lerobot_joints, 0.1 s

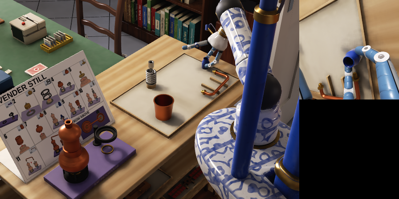R joints 13 67 -32 68 64 69 53, 620 -186 45, 20 42 -89, -39 -80 -46, 93, tips 0 -116 124, 22 10 148, -21 10 147. Torso joints 528. Base. Camera -781 841 1221, 68 -37 -63, -48 -88 0
{"j1.pos": 12.9, "j2.pos": 67.1, "j3.pos": -31.7, "j4.pos": 67.9, "j5.pos": 63.6, "j6.pos": 68.7, "j7.pos": 53.1, "grip.pos": 65, "thumb_x.pos": 0.0, "thumb_y.pos": -115.6, "thumb_z.pos": 123.9, "index_x.pos": 21.7, "index_y.pos": 10.0, "index_z.pos": 147.5, "middle_x.pos": -21.3, "middle_y.pos": 10.5, "middle_z.pos": 147.5, "t1.pos": 528.1, "forward.pos": 0.0, "left.pos": 0.0, "turn_left.pos": 0.0}

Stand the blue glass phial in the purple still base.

{"j1.pos": 12.6, "j2.pos": 66.3, "j3.pos": -31.9, "j4.pos": 68.5, "j5.pos": 63.4, "j6.pos": 68.9, "j7.pos": 53.2, "grip.pos": 55, "thumb_x.pos": 0.0, "thumb_y.pos": -116.8, "thumb_z.pos": 122.3, "index_x.pos": 5.7, "index_y.pos": 7.6, "index_z.pos": 141.4, "middle_x.pos": -5.3, "middle_y.pos": 9.1, "middle_z.pos": 141.3, "t1.pos": 528.3, "forward.pos": 0.1, "left.pos": 0.1, "turn_left.pos": 0.0}
